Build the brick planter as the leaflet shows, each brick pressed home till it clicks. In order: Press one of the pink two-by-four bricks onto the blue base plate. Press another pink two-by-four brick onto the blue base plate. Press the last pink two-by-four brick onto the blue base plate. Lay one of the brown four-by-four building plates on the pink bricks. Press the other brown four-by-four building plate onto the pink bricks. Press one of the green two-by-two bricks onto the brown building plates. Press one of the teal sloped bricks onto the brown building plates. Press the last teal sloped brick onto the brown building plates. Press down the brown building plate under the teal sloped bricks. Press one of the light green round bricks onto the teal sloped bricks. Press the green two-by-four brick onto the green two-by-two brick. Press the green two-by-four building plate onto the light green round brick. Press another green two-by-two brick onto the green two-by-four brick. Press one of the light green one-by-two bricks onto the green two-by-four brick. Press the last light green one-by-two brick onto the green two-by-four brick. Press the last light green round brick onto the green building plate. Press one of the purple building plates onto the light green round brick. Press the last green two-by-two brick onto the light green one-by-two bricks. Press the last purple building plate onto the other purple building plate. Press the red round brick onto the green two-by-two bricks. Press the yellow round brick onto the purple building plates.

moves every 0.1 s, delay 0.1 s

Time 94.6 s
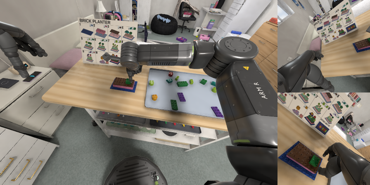C551 R494592355500600500509500600025t514519624i515574626m507544571r490541562l478540556e568535315 L416546314501600500522500402096t515512623i521394624m504394625r487393622l472396602e378549251 E489540

R559495503500488500500m500500502e561499480
R560497502500487500500m500500501r500500502
R560497503500488500500l500500501
R559497503500488500500
R558498503500488500500
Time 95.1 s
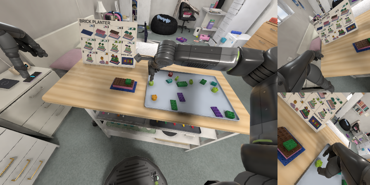C551 R522591357500600500488500599025t515519624i515574626m507543574r490540566l478539559e597536305 L416546315501600500522500402096t515512623i521394624m504394625r487393622l472396602e377549251 E489540

R559499502500488500500e545509464
R560500502500488500500e540509463
R559499503500488500500e535508463
R558500503500488500500
R558500503500488500500
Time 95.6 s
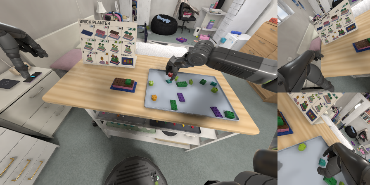C550 R551591360500600500468500595025t515519624i515574626m507543574r490540566l478539560e619542288 L415546315501600500522500402096t515512623i521394624m504394625r487393622l472396602e377550251 E489540

R559501502500488500500
R558500503500488500500
R558501503500488500500
R558501503500487500500
R558502502500487499500
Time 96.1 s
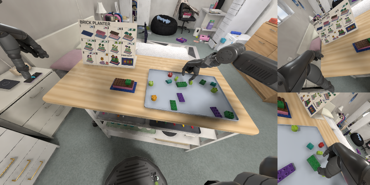C550 R580592363499600500449500586025t515519624i515574626m507543574r490540566l478539560e629547274 L415547315501600500522500402096t515512623i521394624m504394625r487393622l472396602e377550251 E489540

R557502502500488499500
R557502502500488499500
R558503502500488500500
R558504502501487500500
R556505503501488500500e491498518
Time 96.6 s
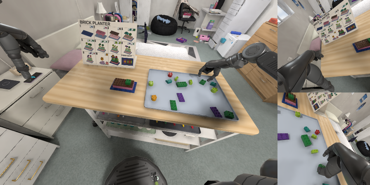C550 R609594365499600499433500574025t515519624i515574626m507543574r490540566l478539560e630549272 L415547315501600500522500402096t515512623i521394624m504394625r487393622l472396602e377550251 E489540

R550505503500489499500
R542505502500491499500
R529507500500493499500
R519507499500495499500
R509504500
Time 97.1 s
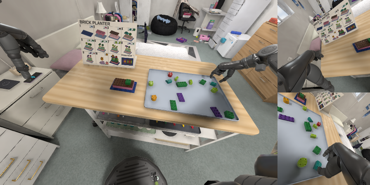C550 R629598366499600500422499562025t515519624i515574626m507543574r490540566l478539560e624549282 L415547315500600500522500402096t515512623i521394624m504394625r487393622l472396602e376550251 E489540

hold
hold
hold
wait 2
R498498498
hold
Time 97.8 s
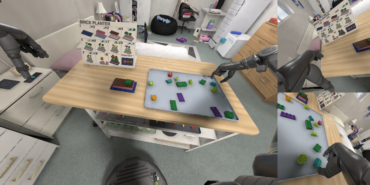C550 R631599367500600500421500561025t515519624i515574626m507543574r490540566l478539560e622550285 L415547315500600500522500402096t515512623i521394624m504394625r487393622l472396602e376550251 E489540

hold
hold
R499504499
R498510499501499500500
R498513499
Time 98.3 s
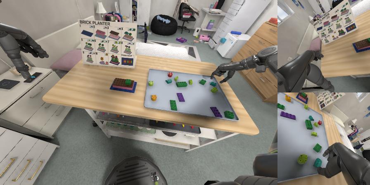C550 R631600367500600500421500561025t515519624i515574626m507543574r490540566l478539560e622550284 L415547315500600500522500402096t515512623i521394624m504394625r487393622l472396602e377550251 E489540

R499511499
R498506499
R497501501
R496500501
R497501501
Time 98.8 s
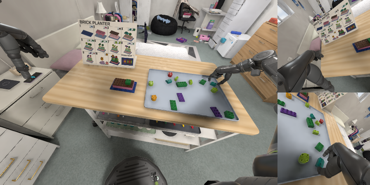C550 R630604367500600500420500561025t515519624i515574626m507543574r490540566l478539560e622552284 L415547315500600500522500402096t515512623i521394624m504394625r487393622l472396602e376550251 E489540

R498503500
R499503499
hold
hold
hold
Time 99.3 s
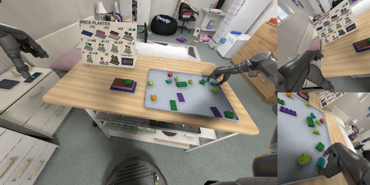C550 R629606367500600500420500561025t515519624i515574626m507543574r490540566l478539560e622553284 L415547315500600500522500402096t515512623i521394624m504394625r487393622l472396602e376550251 E489540

Rt500505500i501494500
hold
Rt500505500i500494500
Rt500504500i500494500
R499499499t500504500i500494500
Rt500505499i501493498
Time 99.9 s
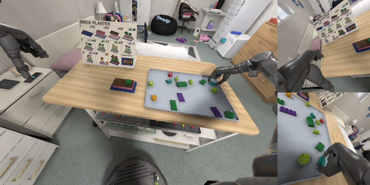C550 R629606367500600500420500561017t515524625i515568626m507543574r490540566l478539560e622553284 L415547315500600500522500402096t515512623i521394624m504394625r487393622l472396602e377550251 E489540

Rt501520494i503480493m500500498r500500498l501500498
Rt503533487i505469486m500500497r500500497
Rt504538485i506466484m500500497l501501497
Ri506465483m500500497r500500497
Rm500500497r500500497l501500498
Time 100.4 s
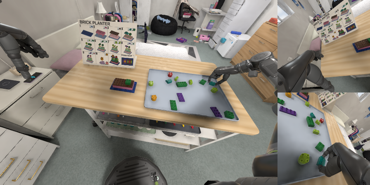C550 R629606367500600500420500561014t515526624i516566625m507543571r490540563l479540557e622553284 L415547315500600500522500402096t515512623i521394624m504394625r487393622l472396602e376550251 E489540

Rm500500497l500500498
Rt505537484m500500497r500500497l500500498
hold
R499495499m500500497r500501497l500501498
R498492499
R497488499
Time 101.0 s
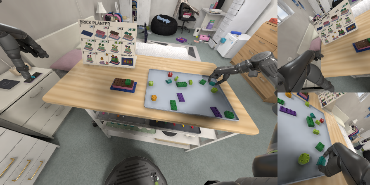C550 R629606367500600500420500561014t515526624i515566625m507543566r490540559l479540554e622553284 L415547315500600500522500402096t515512623i521394624m504394625r487393622l472396602e376550251 E489540

R496485499500501499500m500501498r500501498l500501498
R494482499500502499500
R490478499500504500500
R478474498500506500500m500501499r500501499
R466471497500508500500e513489480
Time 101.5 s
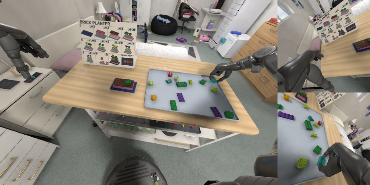C550 R627599367500600500422500563014t515526624i515566625m507544563r490542557l478542551e624550282 L415547315500600500522500402096t515512623i521394624m504394625r487393622l472396602e376550251 E489540

R453473497500509500500
R447477496500510500500
R443480497501510500500
R442483496501511501500
R441486496500511501500
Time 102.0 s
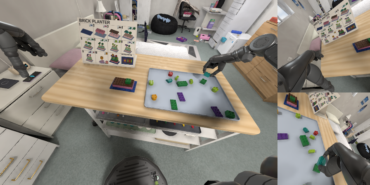C551 R606586365501600500433501574014t515526624i515566625m507545563r490542556l478542551e629546273 L416546315501600500522500402096t515512623i521394624m504394625r487393622l472396602e377549251 E489540

R442488496500511501500
R441490497500511501500e494491511
R440491497500511501500
R440492496500511500500
R441494496500511500500
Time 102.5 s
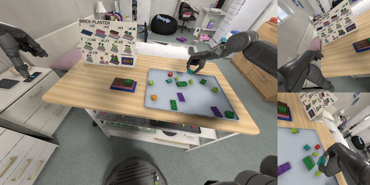C550 R576582364500600500448500585014t515526624i515566625m507545563r490542556l478542551e627543276 L416546315500600500522500402096t515512623i521394624m504394625r487393622l472396602e377549251 E489540

R440494497500511500500e480485528
R440495497500511501500
R440496496500511500500
R440497496500511500500
R441498496500511500500e463484533
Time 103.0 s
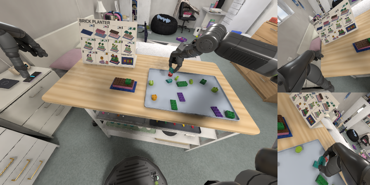C551 R547579362501600500464500593014t515526624i515566625m507545563r490542556l478542551e617537289 L416546315501600500522500402096t515512623i521394624m504394625r487393622l472396602e377549251 E489540

R441499496500511501500e459484531
R441501496500511501500e453484531
R441502497500511500500
R441504497501511500500
R442504496501511500500
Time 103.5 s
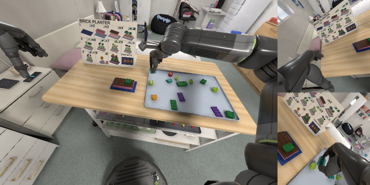C551 R518580360501600500482500598014t515526624i515566625m507545563r490542556l478542551e596529304 L416546315500600500522500402096t515512623i521394624m504394625r487393622l472396602e377549251 E489540

R442507496500511500500e440496521
R443509496500511500500e437498517
R444512497501511500500e437502513
R447517496501510500500e438506509
R455520497500509501500
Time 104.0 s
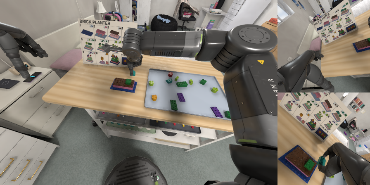C551 R489584358501600500501500600014t515526624i515566625m507545563r490542556l478542551e566528313 L416546315501600500522500402096t515512623i521394624m504394625r487393622l472396602e377549251 E489540

R465521497500508501500
R480520499500506501500
R490516499501504500500
R498509500
hold
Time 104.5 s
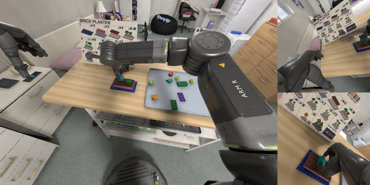C551 R474594357501600500514500599014t515526624i515566625m507545563r490542556l478542551e548533314 L416546314501600500522500402096t515512623i521394624m504394625r487393622l472396602e378549251 E489540

hold
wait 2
R502499499
R503499499
hold
hold
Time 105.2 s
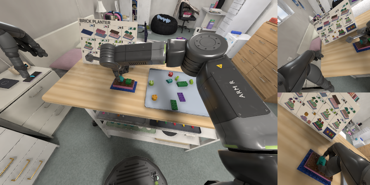C551 R474595357501600500514500599014t515526624i515566625m507545563r490542556l478542551e547534314 L416546315501600500522500402096t515512623i521394624m504394625r487393622l472396602e378549251 E489540

hold
R500500499
R500501498
R501502498
R501502498
R501503499
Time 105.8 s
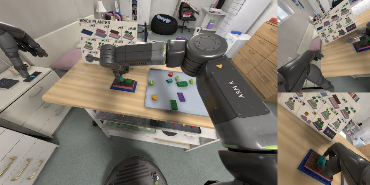C551 R474596356501600500514500599014t515526624i515566625m507545563r490542556l478542551e547534314 L416546315501600500522500402096t515512623i521394624m504394625r487393622l472396602e378549251 E489540

R501504499
R501505500
R501506499
R501509499
R501511499
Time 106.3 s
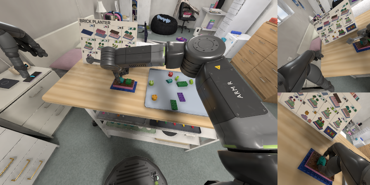C551 R474598356501600501514499599014t515526624i515566625m507545563r490542556l478542551e547536315 L416546315501600500522500402096t515512623i521394624m504394625r487393622l472396602e377549251 E489540

R502510499
R502509499499500500500
hold
hold
R502510500
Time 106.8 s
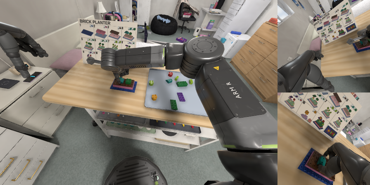C550 R474599357500600501514499599014t515526624i515566625m507545563r490542556l478542551e547536315 L416546315501600500522500402096t515512623i521394624m504394625r487393622l472396602e377550252 E489540

R502511500
hold
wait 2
R501504499t502519495i503481494
R501499499t500501500i500499500
R501498499t500499500i500501500e498496499
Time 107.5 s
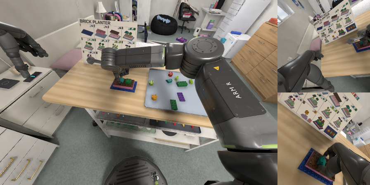C550 R474599357500600500514500599015t515525624i515566625m507545563r490542556l478542551e547537315 L416546315501600500522500402096t515512623i521394624m504394625r487393622l472396602e377550252 E489540

Rt500499500i500501500
R501498498t500499500i500502500
R501497498t500498500i500502500
R501492499t500494500i500507500m500499504r500500503l501498502
R503486499500501500500t500497500i500505500m500499506l501498503
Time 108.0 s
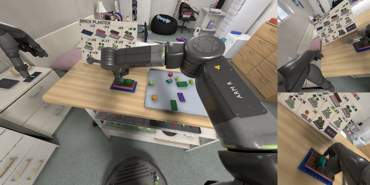C551 R474598356501600500514500599020t514522624i515569625m507545563r490542556l478542551e547535315 L416546315501600500522500402096t515512623i521394624m504394625r487393622l472396602e378549251 E489540

R514483497500505500500t500497500i500505500m500498507r500499503l501497504
R529483495500510500500t501500500i501501500m499499507r500498506l500499505
R544488494500515500500m499500505e528490499
R552492493500518500500m500500504r500499505e533491498
R556495494500519500500l501500502e537494497
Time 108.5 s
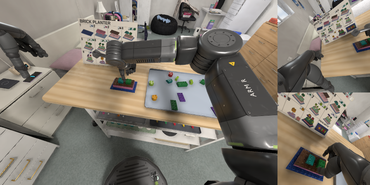C551 R486592355500600500529500596025t515519624i516574625m506543572r490540564l478539557e554531314 L416546315501600500522500402096t515512623i521394624m504394625r487393622l472396602e378549251 E489540

R557497495500519500500i499500500m500500501r500500502e538497496
R559498498500519500500e537499495
R559500501499519500500l500500501e537499493
R558501505499519500500
R557502508500519499500
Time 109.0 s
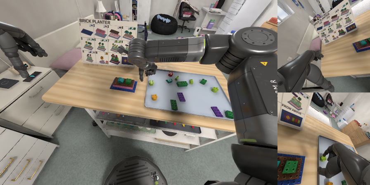C551 R514590355500600500558500582025t515519624i515574625m506543574r490540566l479539559e573529312 L416546314501600500522500402096t515512623i521394624m504394625r487393622l472396602e377549251 E489540

R556504510500519499500
R556504513500519500500e526505492
R555505516500519500500e523505492
R553506518500518500500e519506493
R547508516500517500500e515508495
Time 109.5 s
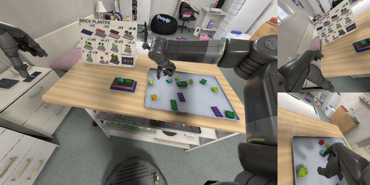C551 R541593362500600500581500559025t515519624i515574625m506543574r490540566l479539560e587531308 L416546315501600500522500402096t515512623i521394624m504394625r487393622l472396602e377549251 E489540

R538509514500514500500e509509498
R526510510500510499500e503506500
R516508506500507499500e500505501
R507505502
hold
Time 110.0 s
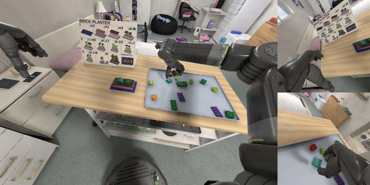C551 R555598368500600499591500542025t515519624i515574625m506543574r490540566l479539560e592535307 L416546315501600500522500402096t515512623i521394624m504394625r487393622l472396602e377549251 E489540

hold
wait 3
R499499499
hold
hold
hold
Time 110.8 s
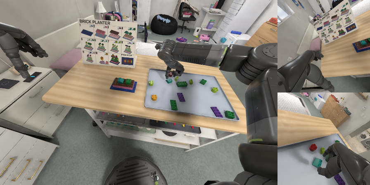C551 R555598368500600500591500542025t515519624i515574625m506543574r490540566l479539560e592535307 L416546315501600500522500402096t515512623i521394624m504394625r487393622l472396602e377549251 E489540

R501505499
R501511498
R501516498
R500515499501500501500
R500511499
R501507499
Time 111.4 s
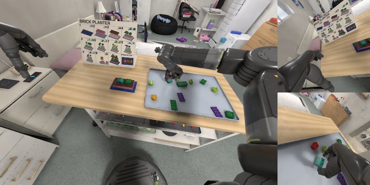C551 R555604368500600500591500542025t515519624i515574625m506543574r490540566l479539560e592538308 L416546315501600500522500402096t515512623i521394624m504394625r487393622l472396602e377550251 E489540

hold
hold
R500499499
Rt500505500i500495500
hold
Ri500495500
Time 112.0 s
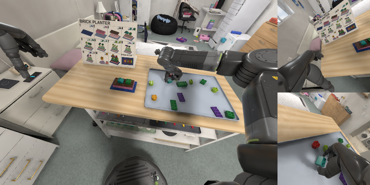C551 R555606368499600501591500542024t515520624i515574625m506543574r490540566l479539560e592539308 L416546315501600500522500402096t515512623i521394624m504394625r487393622l472396602e377549251 E489540

Rt500504500i500495500
Ri500495500
Rt500504500i500495500
Rt500506499i501493498
Rt501521494i503479493m500500498r500500497l500501498
Rt504533487i506468486m500500497l501500497
